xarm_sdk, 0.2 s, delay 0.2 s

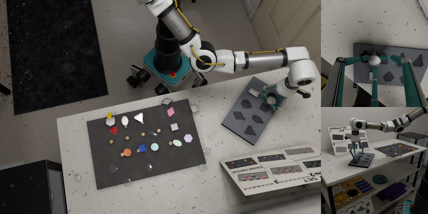R 646 -10 54, 0 0 -100, -31 -95 0, 35, tips 0 -24 198, 21 12 199, -20 13 199. Base. Camera 544 -661 1242, -21 22 -95, 74 67 -1
arm.set_servo_cartesian([645.7, -9.9, 54.0, 179.9, 0.0, -18.2])
arm.set_gripper_position(171)
arm.move_thumb(0.0, -23.7, 198.5)
arm.move_index(21.3, 12.3, 199.2)
arm.move_middle(-20.1, 12.6, 199.1)
base.move(0.0, 0.0, 0.0)

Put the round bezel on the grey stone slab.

arm.set_servo_cartesian([636.8, 26.6, 39.5, 180.3, 0.0, -24.1])
arm.set_gripper_position(100)
arm.move_thumb(0.0, -15.9, 196.6)
arm.move_index(7.2, 5.3, 195.2)
arm.move_middle(-7.8, 5.7, 195.2)
base.move(0.0, 0.2, 0.0)
